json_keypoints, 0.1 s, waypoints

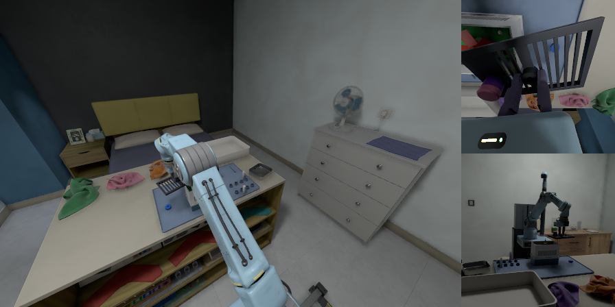R 685 63 225, 0 0 -100, -23 97 0, 25. Base. Camera 18 138 728, 74 -44 -50, -51 -86 0
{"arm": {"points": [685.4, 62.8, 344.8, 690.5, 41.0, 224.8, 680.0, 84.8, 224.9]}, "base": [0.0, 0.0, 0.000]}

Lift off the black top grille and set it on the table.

{"arm": {"points": [685.3, 88.4, 338.7, 688.4, 78.8, 218.7, 682.1, 98.1, 218.7]}}
